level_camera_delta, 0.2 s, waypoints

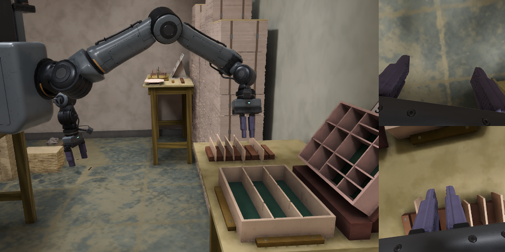R 202 326 1091, 3 94 -33, -100 1 -7, 16. L -523 544 1429, 14 99 -2, -23 1 -97, 94. Base. Camera 1291, 0 26 97, 100 1 0

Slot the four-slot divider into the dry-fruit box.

R488511597497499501500 L500500500 B500500500
